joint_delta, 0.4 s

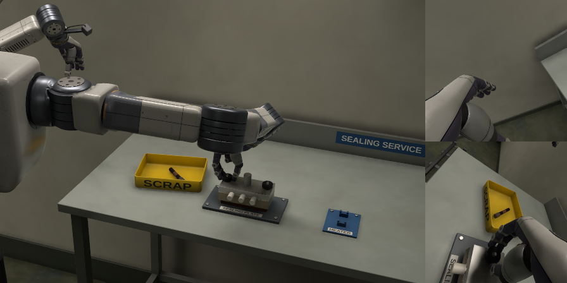R joints 91 101 -110 89 -51 66 90, 349 -545 83, 0 0 -100, 45 89 0, 19, tips 8 29 124, 25 63 125, 6 63 125, -10 43 56, -22 42 51. L joints 75 11 -60 88 38 -98 59, 624 -10 252, 0 0 -100, -100 0 0, 96, tips 15 12 123, 21 -106 124, 4 -106 125, -13 -107 122, -28 -104 102. Torso joints 741. Base. Camera -1049 -684 888, 89 12 -45, 14 -99 3

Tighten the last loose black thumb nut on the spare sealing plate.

R480543516554480411618482t516524491i496486495m499492496r500500500l500500500 L499502500504500499501500 B500500500
